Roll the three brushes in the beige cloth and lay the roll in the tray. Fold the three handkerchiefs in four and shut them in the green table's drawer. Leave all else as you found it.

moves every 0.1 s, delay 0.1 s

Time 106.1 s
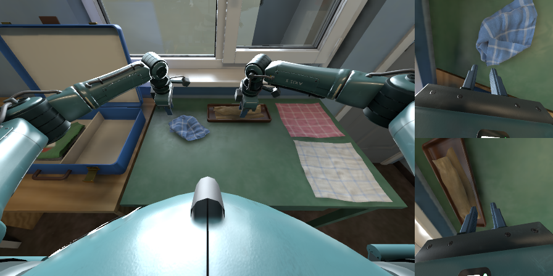C549 R540602374500597526499526403030e591541306 L465603377500597526498526403029e413553308 E500550

R501502512504500500500
R501504522507500500492
R501506530510500500492
R501509534512500500492
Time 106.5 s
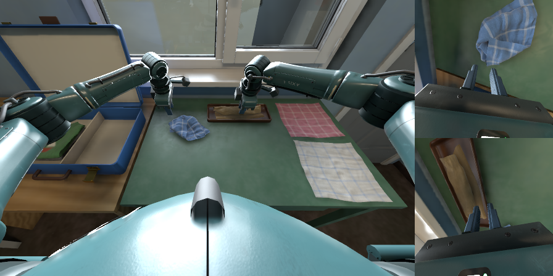C549 R540604382500594535499535406014e589543307 L465603377500597526498526403029e413553308 E500550

R501510535512500500494
R502511535512500500496
R501513535512500500497
R501514534511500500497
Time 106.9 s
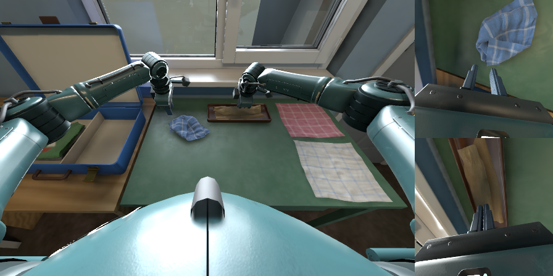C549 R541608397500587550499550413000e583547309 L465603377500597526498526403029e413553308 E500550

R500517532510500500500
R500520527509500500500
R500523520507500500500
R500520512505500500500
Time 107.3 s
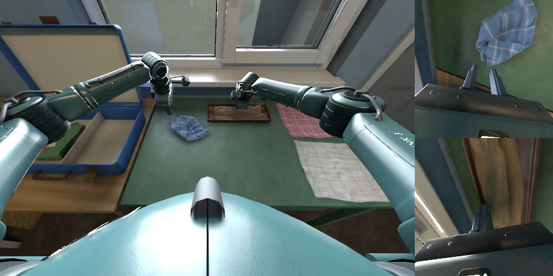C549 R541617408501580560499560420000e574554311 L465603377500597526498526403029e413553308 E500550

R500514505
R500507501
hold
hold
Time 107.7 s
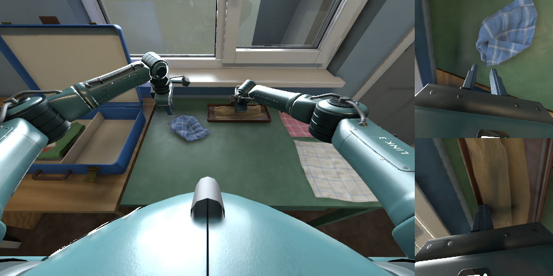C549 R541620409501579562499562421000e572556310 L465603377500597526498526403029e413553308 E500550

hold
hold
hold
R501500500
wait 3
R500500499
R500501498
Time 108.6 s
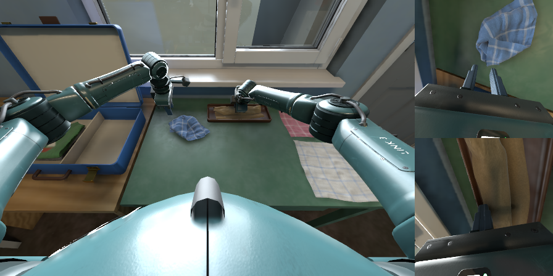C549 R541620409501579562499562421000e572556310 L465603377500597526498526403029e413553308 E500550

R501502495
R501502492
R500501490
R500500489
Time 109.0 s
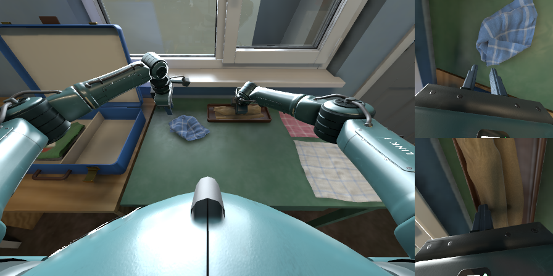C549 R542621406501579562499562421000e576556310 L465603377500597526498526403029e413553308 E500550

R499500489
R500500490
R500500490
R501500490
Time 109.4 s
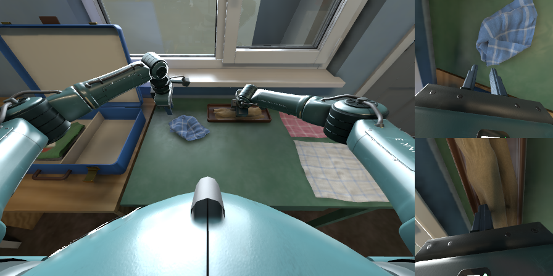C549 R542621402501579562499562421000e581555308 L465603377500597526498526403029e413553308 E500550

R500500489
R500500490
R500500490
R500500491
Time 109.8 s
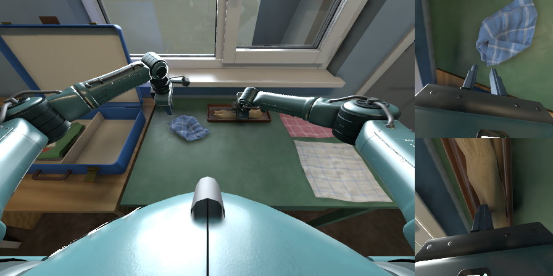C549 R541621397501579562499562421000e585555307 L465603377500597526498526403029e413553308 E500550

R500500493
R500500495
hold
hold
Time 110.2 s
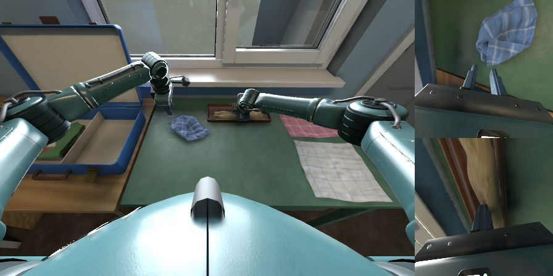C549 R541621395501579562499562421000e586554307 L465603377500597526498526403029e413553308 E500550

hold
hold
R500495499499500500536
R499487498498500500500
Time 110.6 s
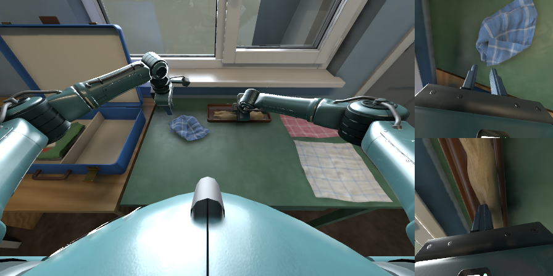C549 R541620395501579561499561421000e586554307 L465603377500597526498526403029e413553308 E500550

R494477493495500500500
R486472487492500500500
R475476483489500500500
R465486479486500500500
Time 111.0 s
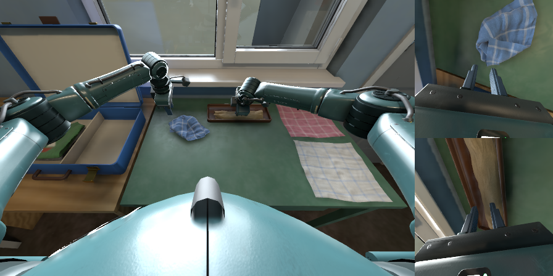C549 R536610391501585553499553415036e585548308 L465603377500597526498526403029e413553308 E500550

R460493476484500500500
R460495475484500500500
R462500474484500500500
R463505473484500500500
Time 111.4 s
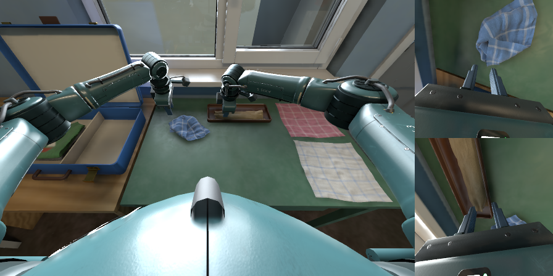C549 R519608380500595532499532405036e573546312 L465603377500597526498526403029e413553308 E500550

R466510473484500500500
R470513474485500500500
R478513480489500500500
R487509487493500500500
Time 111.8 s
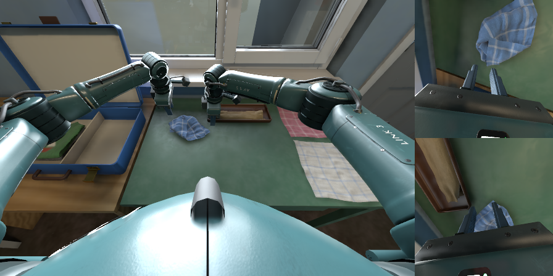C549 R506613370500599512499512401036e561549313 L465603377500597526498526403029e413553308 E500550

R494505494496500500500
hold
hold
hold
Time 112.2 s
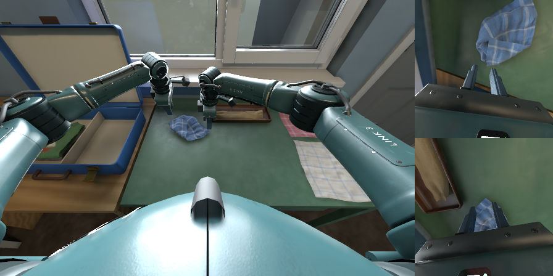C549 R505614369500600508499508400036e559550313 L465603377500597526498526403029e413553308 E500550

R503500500500499500500 L500500500500502501500
R505500500500497500500 L501501500500505501500
R509499499500495499500 L502501500500510502500
R513499499500493499500 L502502500500513503500
R515499499500492499500 L503501500500515504500
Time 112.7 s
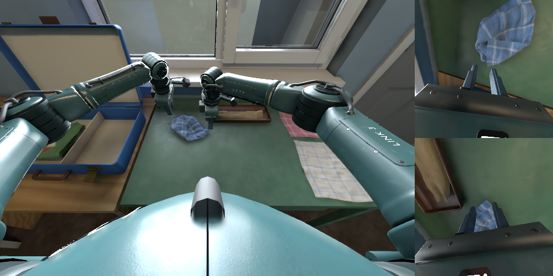C549 R507614368500600508504508400036e562549313 L465603377500597526488526404029e413552308 E500550

R515500498499492500500 L503502500500516504500
R514499498499492500500 L503502500500517504500
R513499498499492499500 L503503501500517505500
R512499499499492499500 L504503501500516505500
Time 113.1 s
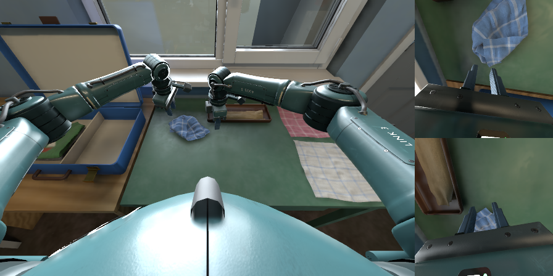C549 R514614368500600508516507402036e568549313 L466604377501597526464525410029e414552308 E500550

R511500499499492500500 L503503500499516504500
R511500499499493500500 L503503500499516504500
R509500498499493499500 L504503500500517504500
R507500499499494499500 L504503500500517504500
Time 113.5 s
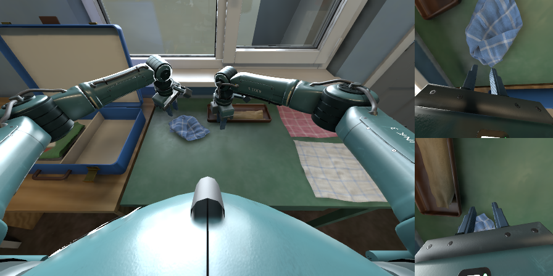C549 R518614367500600506527506404036e572549312 L468606377500597526442521421029e415552309 E500550

R507500499499494500500 L503503500500516504500
R506500499499494500500 L504504501500516504500
R505500499499494500500 L504504500500517504500
R504500499499494500500 L504504500500517505500e503496502
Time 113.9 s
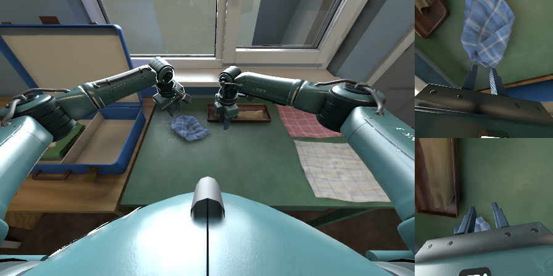C549 R521614366500600505535504407036e574548312 L469607377501597526424517437029e416552309 E500550

R504500499499494500500 L504504500500516505500
R504500499499495499500 L505504501500516504500
R503500499499495499500 L504506501500516504500
R503500499499495500500 L504506501500516504500
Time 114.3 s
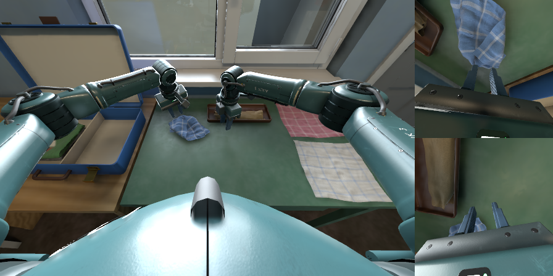C549 R523614366500600503543503410036e575548311 L471609377500597526410512458029e417551310 E500550

R503500499499495500500 L505505500500516504500
R503500499499495500500 L505505500500517504500
R502500499499496500500 L505506500500517505500
R501500499499496500500 L505507501500516505500
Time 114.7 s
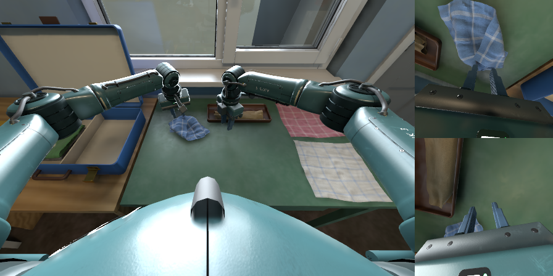C549 R524614366500600502549502413036e575548311 L473611377501597526402506481029e419552310 E500550

R501500499499496500500 L505506501500514504500
R500500499499497500500 L503504500500511502500
R500500500 L502502500500507501500
L501501500500503501500
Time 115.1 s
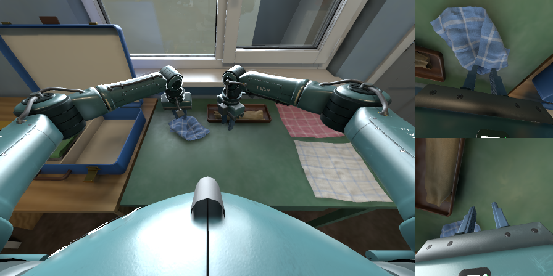C549 R524614365500600500553500415036e575548311 L475613378501597526400501500029e420552311 E500550

hold
hold
hold
L499502500
L499505499
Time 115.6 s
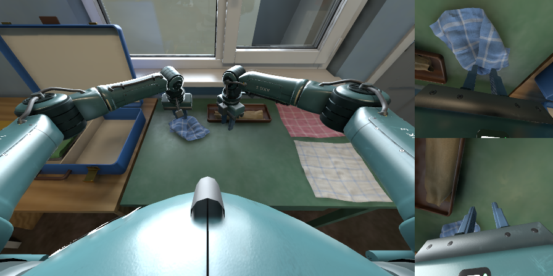C549 R524614365500600500553500415036e575548311 L475613378500597526400500501029e421552311 E500550

L499509498
L500512497
L500514497
L499515497
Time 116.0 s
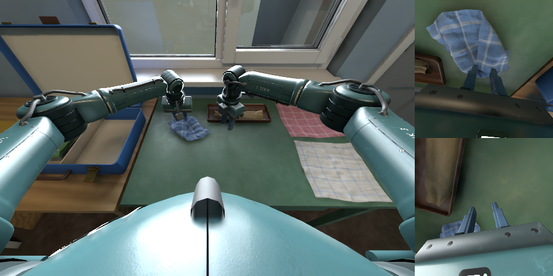C549 R524614365500600500553500415036e575548311 L475618377500597526400500501029e421555310 E500550

L499516498
L500516499
L501515499
L500514499500500500497e502503500
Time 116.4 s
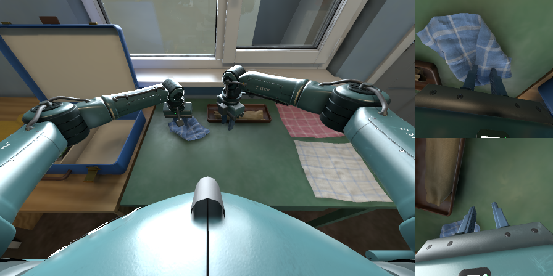C549 R524614365500600500553500415036e575548311 L475624376501597526400500501029e421558309 E500550

L499510499
L500506500
hold
hold
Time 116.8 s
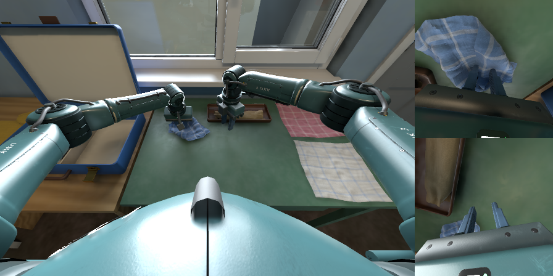C549 R524614365500600500553500415036e575548311 L475627376501596526400500501026e422558310 E500550

hold
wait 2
L500502500500500500496
hold
L500502500499500500496
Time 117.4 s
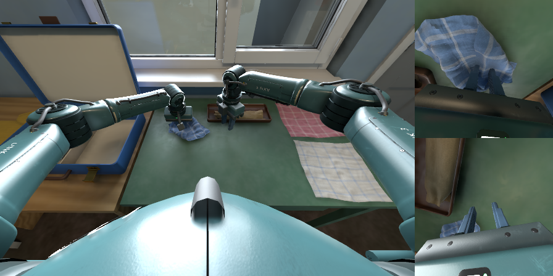C549 R524614365500600500553500415036e575548311 L475627376500596526400500501022e422558310 E500550

hold
L501502500500500500496
hold
L501502499500501500496
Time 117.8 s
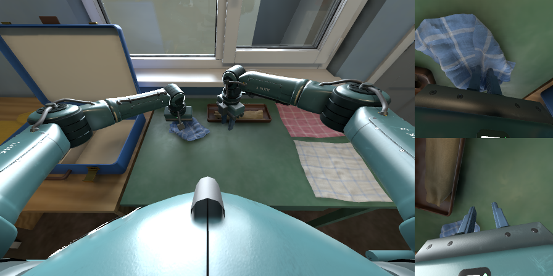C549 R524614365500600500553500415036e575548311 L475627376500596526400500501014e422558310 E500550

hold
L500502500500500499497
hold
L500502500499500500497
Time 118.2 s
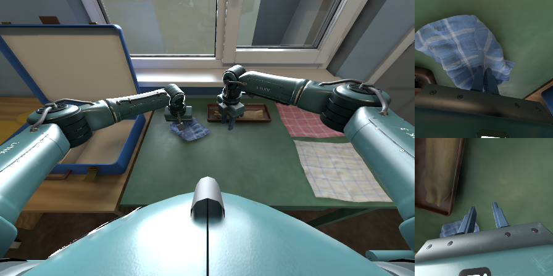C549 R524613365500600500553500415036e575548311 L475627376500596526400500501006e422558310 E500550

hold
L500502499500500500500
hold
hold
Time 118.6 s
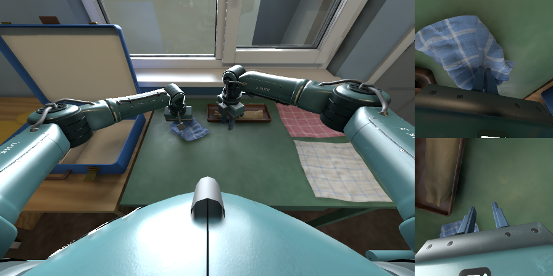C549 R524614365500600500553500415036e575548311 L475627376500596526400500501004e422558310 E500550

L500502500499500500506
hold
hold
L500501500500500500500
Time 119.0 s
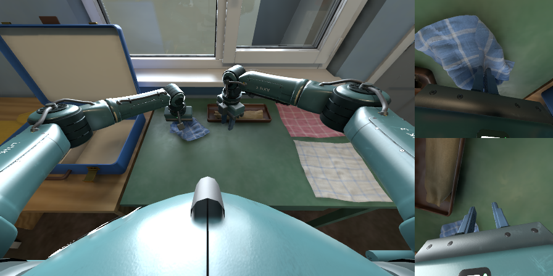C549 R524614365500600500553500415036e575548311 L475627376500597526400500501005e422558310 E500550

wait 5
L499498499
L499494499
L499488499
L498482498
